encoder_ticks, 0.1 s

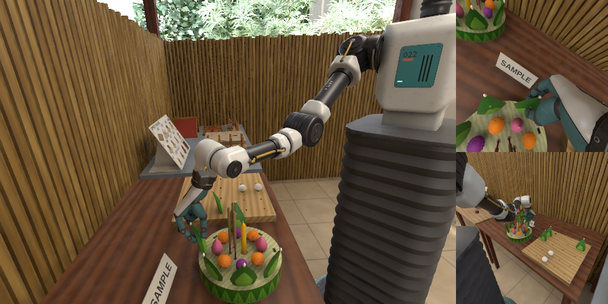R joints 45 6 45 -2 -68 42, 631 -299 85, -9 31 -95, 73 -63 -28, 9, tips 14 34 124, 24 58 125, 6 58 125, -10 42 56, -22 42 51. Torso joints 448. Base. Camera 888 131 493, -62 -71 -33, -74 67 -4
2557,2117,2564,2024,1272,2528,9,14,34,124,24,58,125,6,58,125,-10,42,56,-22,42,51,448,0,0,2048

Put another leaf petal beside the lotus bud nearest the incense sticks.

2557,2116,2557,2023,1279,2529,0,15,45,121,23,53,123,6,53,123,-11,42,57,-21,41,52,448,0,0,2048
